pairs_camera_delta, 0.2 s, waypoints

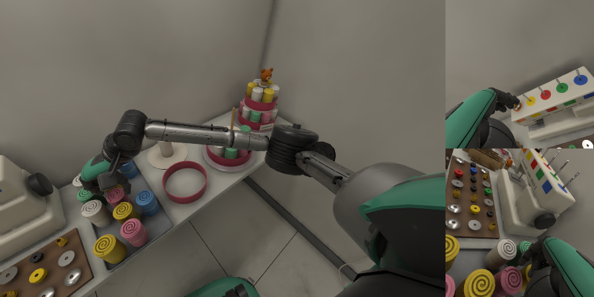R -289 113 443, -5 70 71, -99 3 -10, 33, tips 15 14 124, 15 80 125, 6 44 74, -10 40 66, -21 39 59. L -511 90 118, -5 69 72, 81 45 -37, 96, tips 15 12 123, 21 -106 124, 4 -106 125, -13 -107 122, -28 -104 102. Base. Head -24 39. Camera 513, 5 -70 -72

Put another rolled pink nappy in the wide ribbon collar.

R: position x=-1 y=+10 z=+11 rotation rx=+0.0 ry=+0.0 rz=+0.1 grip=-4 thumb thumb_x=+0 thumb_y=+2 thumb_z=+0 index index_x=+0 index_y=-3 index_z=+0 middle middle_x=+0 middle_y=+0 middle_z=+0 ring ring_x=+0 ring_y=+0 ring_z=-1 little little_x=+0 little_y=+0 little_z=+0 | L: position x=+0 y=+0 z=+0 | base forward=+0 left=+0 turn_left=+0.0
